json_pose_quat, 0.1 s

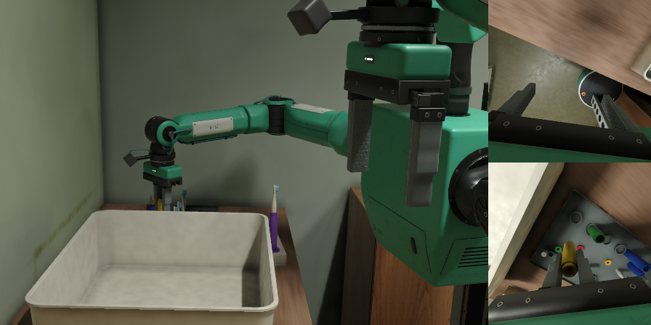R 543 -510 131, 0 -1 -100, 51 -86 1, 22. L 431 488 474, 0 0 -100, 0 -100 0, 110. Base. Camera 685 968 606, -23 -95 -23, -97 23 2
{"right": {"position": [0.543, -0.510, 0.131], "rotation": [0.003, 0.964, 0.266, 0.000], "gripper": 0.022}, "left": {"position": [0.431, 0.488, 0.474], "rotation": [0.001, 1.000, 0.000, -0.001], "gripper": 0.110}, "base": [0.000, 0.000, 0.000]}

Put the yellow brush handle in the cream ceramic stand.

{"right": {"position": [0.488, -0.504, 0.126], "rotation": [-0.001, 0.967, 0.255, -0.005], "gripper": 0.017}, "left": {"rotation": [0.000, 1.000, 0.000, -0.001]}}
